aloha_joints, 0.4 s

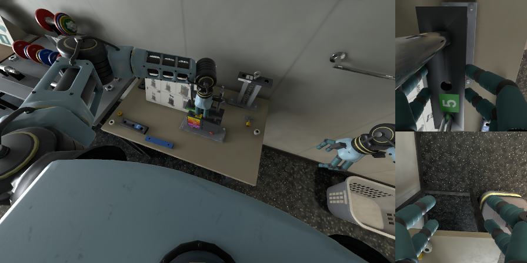R joints 37 72 -51 91 -105 78 11, 444 -439 162, 0 0 -100, -100 -7 0, 64, tips 19 -40 131, 19 40 131, -19 40 131, -19 -41 131. L joints 84 38 -100 106 -102 77 -110, 454 114 211, 7 0 -100, -100 0 -7, 43, tips 19 10 131, 19 -49 131, -19 -49 131, -19 10 131. Torso joints 777. Base. Camera 114 20 716, 42 15 -90, 34 -94 0
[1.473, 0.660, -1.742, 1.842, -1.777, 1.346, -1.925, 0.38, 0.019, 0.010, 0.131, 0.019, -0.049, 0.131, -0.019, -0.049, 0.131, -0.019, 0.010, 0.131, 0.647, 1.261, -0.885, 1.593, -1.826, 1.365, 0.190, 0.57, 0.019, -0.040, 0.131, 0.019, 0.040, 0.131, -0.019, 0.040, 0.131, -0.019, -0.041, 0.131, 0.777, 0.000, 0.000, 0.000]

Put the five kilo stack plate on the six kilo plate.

[1.382, 0.627, -1.796, 1.776, -1.876, 1.251, -1.917, 0.25, 0.019, -0.016, 0.115, 0.019, 0.003, 0.117, -0.019, 0.003, 0.119, -0.019, -0.029, 0.100, 0.644, 1.264, -0.885, 1.595, -1.824, 1.362, 0.190, 0.57, 0.019, -0.040, 0.131, 0.019, 0.041, 0.131, -0.019, 0.041, 0.131, -0.019, -0.040, 0.131, 0.777, 0.000, 0.000, 0.000]
